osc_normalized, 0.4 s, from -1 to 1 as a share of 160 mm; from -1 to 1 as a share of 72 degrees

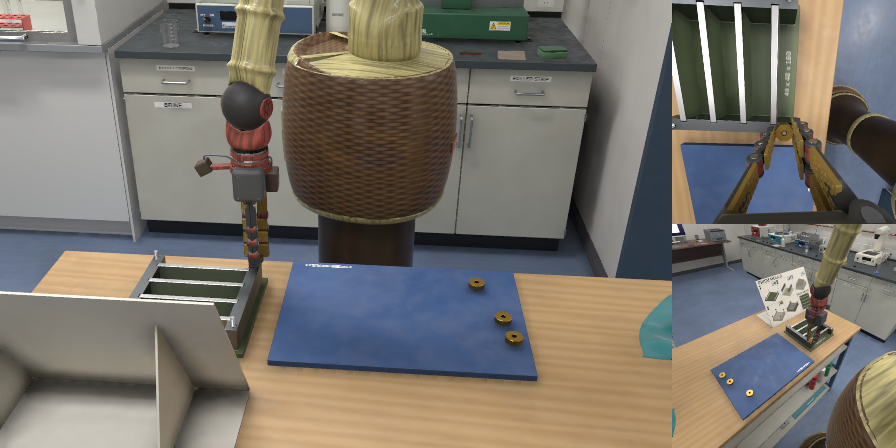R -73 -505 76, 0 0 -100, -29 96 0, 26. Base. Camera 407 -1542 749, -26 84 -48, 95 30 0

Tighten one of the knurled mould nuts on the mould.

[-0.005, 0.001, -0.001, 0.001, 0.001, -0.658, 1.00, 0.000, 0.000, 0.000]
